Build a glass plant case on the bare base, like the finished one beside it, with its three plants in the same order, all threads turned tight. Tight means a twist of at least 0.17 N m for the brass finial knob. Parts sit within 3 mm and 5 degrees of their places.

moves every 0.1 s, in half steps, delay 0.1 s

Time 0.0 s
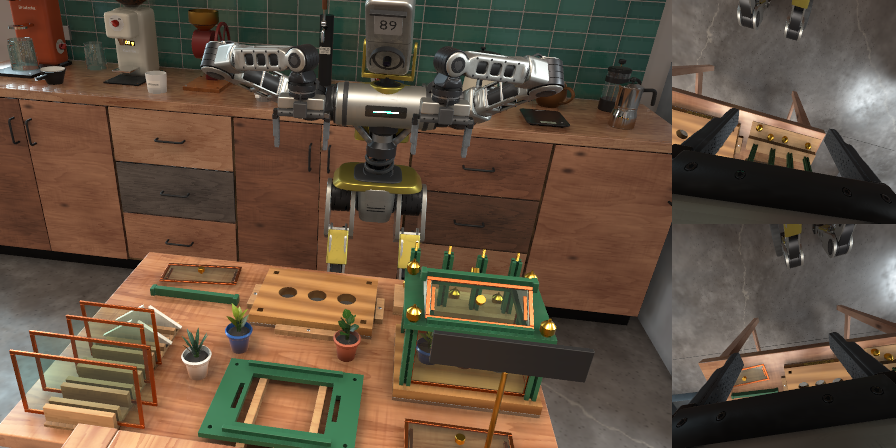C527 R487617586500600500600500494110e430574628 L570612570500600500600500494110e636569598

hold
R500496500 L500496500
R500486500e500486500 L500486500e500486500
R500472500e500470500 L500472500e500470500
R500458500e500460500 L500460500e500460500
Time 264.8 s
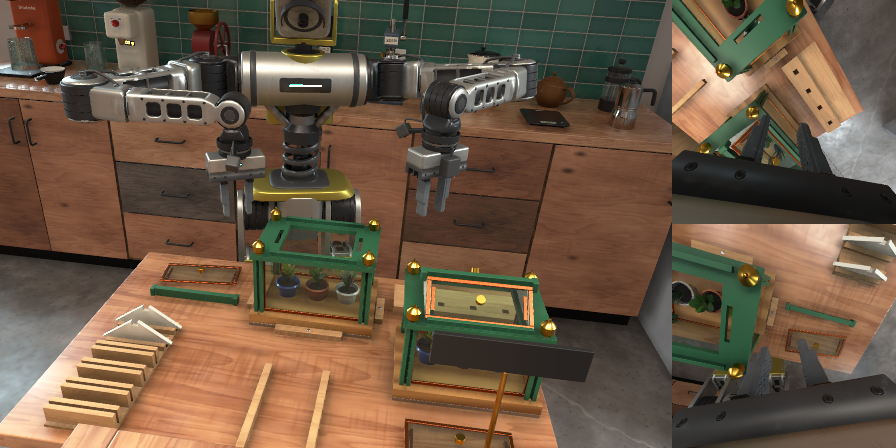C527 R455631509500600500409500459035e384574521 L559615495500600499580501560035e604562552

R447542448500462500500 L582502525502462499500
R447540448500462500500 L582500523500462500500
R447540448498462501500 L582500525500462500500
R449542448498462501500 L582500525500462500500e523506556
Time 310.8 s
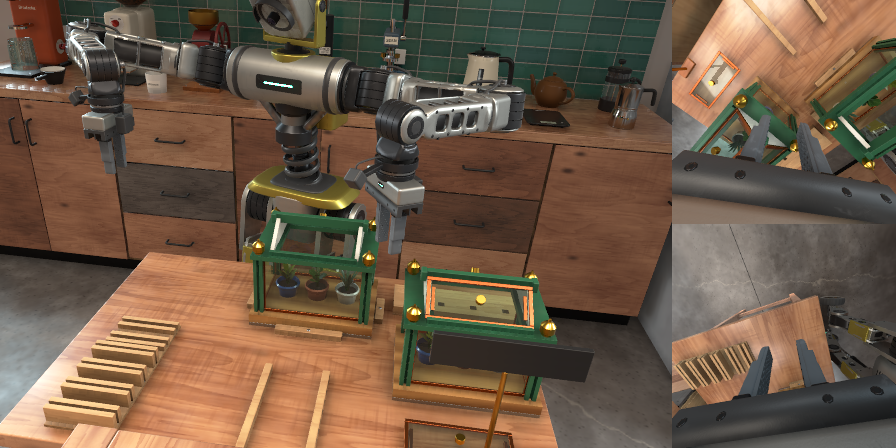C527 R385615539500600500529500596032e357561605 L520615456500600500467500594035e576566501

B501500447
B501500456
R502500499 B501500466
L502500499 B501500477
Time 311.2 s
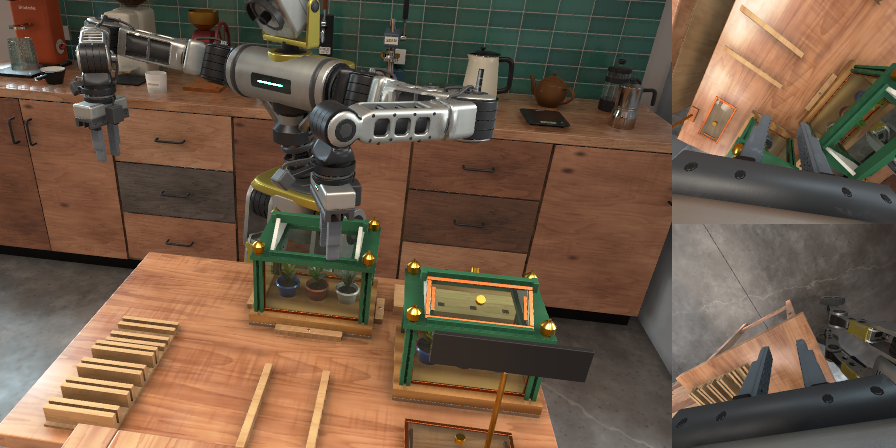C527 R379615552500600500541500591032e360561622 L501615452500600500479500598035e562566489

R501500497500498500500 L502500499 B500500488
L504500501500498500500
hold
hold
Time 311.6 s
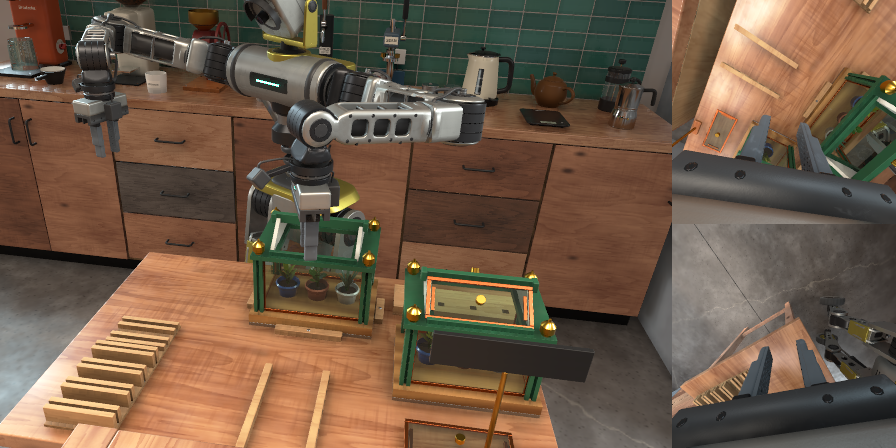C527 R378615555500600500543500590032e360561625 L497615452500600500481500598035e560566487

hold
hold
L504492499500496500500
L509486495500492500500
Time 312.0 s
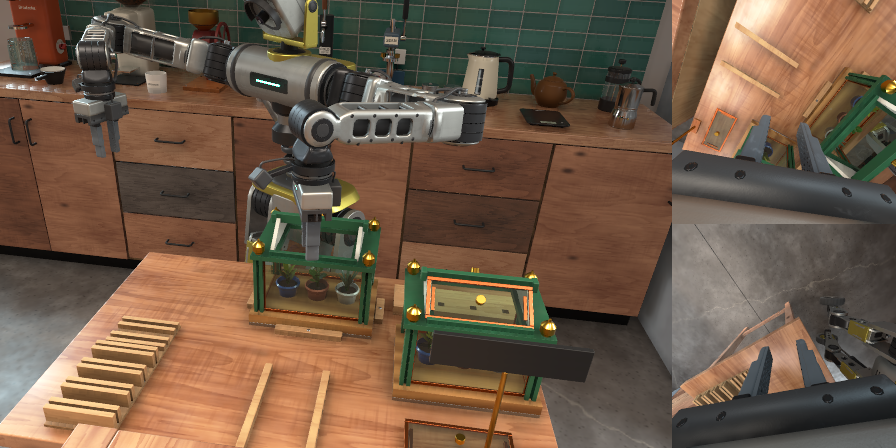C527 R378615554500600500543500590032e360561625 L498615451500600500480500598035e560566487

L518496490499484498500
L525514485497474497500
L532526481497468497500
L535530480497466497500
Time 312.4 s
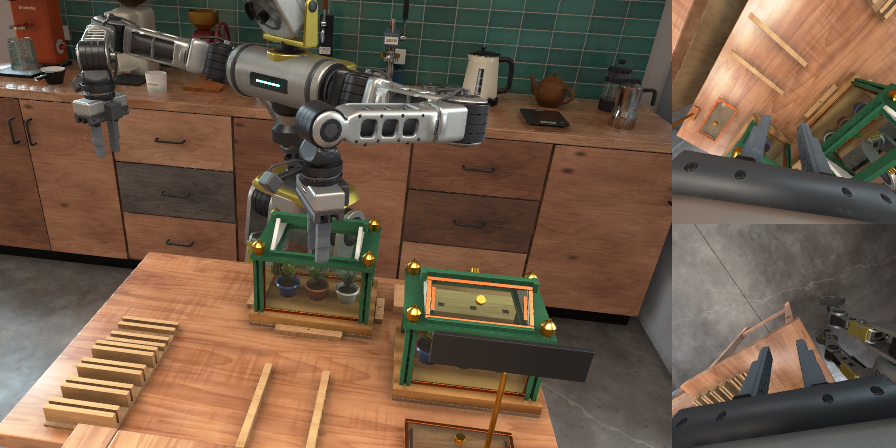C527 R378615554500600500543500590032e360561625 L503616448502600499464502593035e562567489

L537530477497464497500
L535530478497462497500
L535530480495464497500
L535530480495464497500
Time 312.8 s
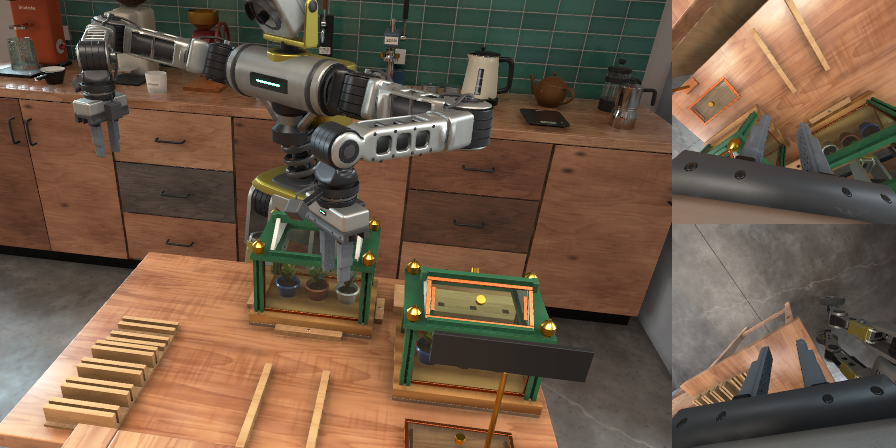C527 R378615554500600500543500590032e360561625 L510623444504600497440505580035e565570490

L537530479495464497500
L537530477495464497500
L537530477495464497500
L535528478494464500500
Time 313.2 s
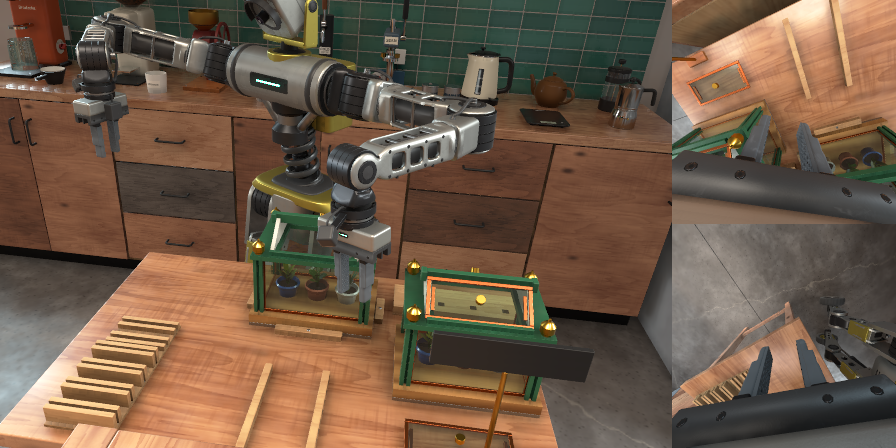C527 R378615554500600500543500590032e360561625 L518630439507600495420509560035e567571491

L535528480494464500500
L535530480493464498500
L535530480493464498500
L537530477494464500500
